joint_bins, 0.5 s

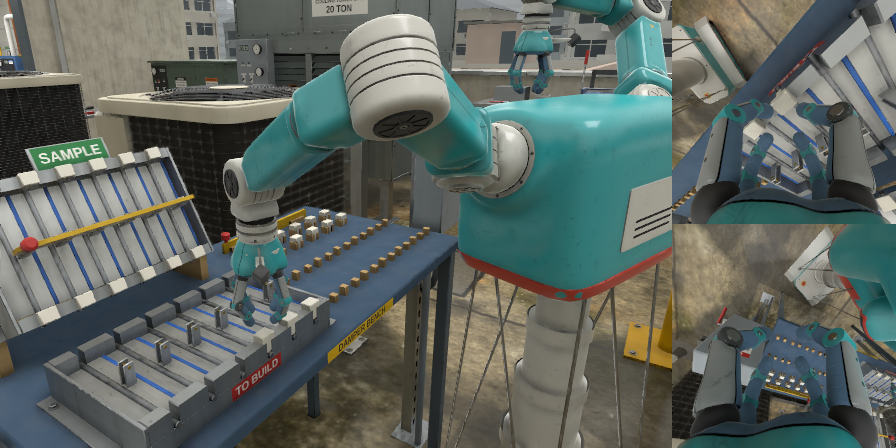R joints 134 74 -81 120 -40 97 166, 268 -198 397, 1 0 -100, 0 100 0, 40, tips 0 -27 123, 26 0 123, 0 26 123, -26 0 123. L joints 70 138 -101 127 -80 58 109, 170 575 103, 1 1 -100, -36 93 0, 40, tips 0 27 122, 24 0 122, 0 -27 123, -24 0 122. Torso joints 443. Base. Camera -448 859 488, 77 -54 -34, -57 -82 -1

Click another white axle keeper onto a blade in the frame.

128 129 128 129 128 128 128 81 128 128 128 128 128 128 128 128 128 128 128 128 130 67 168 118 126 150 191 121 128 129 129 128 128 128 128 128 128 127 128 128 128 128 128 128
